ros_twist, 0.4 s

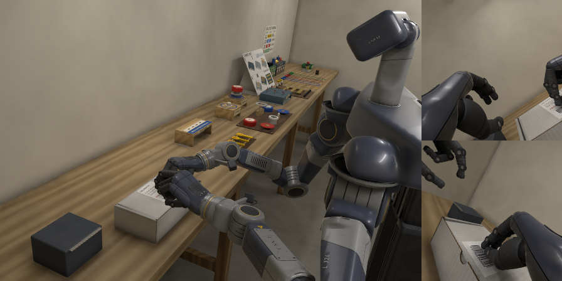R 541 -10 946, 37 54 -75, 62 45 64, 0, tips 16 44 122, 25 50 126, 6 50 125, -10 41 61, -22 40 55. L 494 131 1027, 76 -29 -58, -54 21 -82, 30, tips 15 -24 124, 24 -69 125, 6 -69 125, -10 -40 66, -22 -39 59. Base. Camera 237 868 1495, 19 -91 -38, -97 -24 9

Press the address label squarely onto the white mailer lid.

right_twist: {linear: {x: 0.098, y: -0.018, z: 0.005}, angular: {x: 0.00, y: 0.00, z: 0.00}}
right_gripper: {position: 0.000}
right_thumb: {thumb_x: 0.000, thumb_y: 0.000, thumb_z: 0.000}
right_index: {index_x: 0.000, index_y: 0.000, index_z: 0.000}
right_middle: {middle_x: 0.001, middle_y: -0.003, middle_z: 0.002}
right_ring: {ring_x: 0.000, ring_y: 0.000, ring_z: 0.000}
right_little: {little_x: 0.000, little_y: 0.000, little_z: 0.000}
left_twist: {linear: {x: 0.000, y: 0.000, z: 0.000}, angular: {x: 0.00, y: 0.00, z: 0.00}}
left_gripper: {position: 0.030}
left_thumb: {thumb_x: 0.000, thumb_y: 0.000, thumb_z: 0.000}
left_index: {index_x: 0.000, index_y: 0.000, index_z: 0.000}
left_middle: {middle_x: 0.000, middle_y: 0.000, middle_z: 0.000}
left_ring: {ring_x: 0.000, ring_y: 0.000, ring_z: 0.000}
left_little: {little_x: 0.000, little_y: 0.000, little_z: 0.000}
cmd_vel: {linear: {x: 0.000, y: 0.000}, angular: {z: 0.000}}
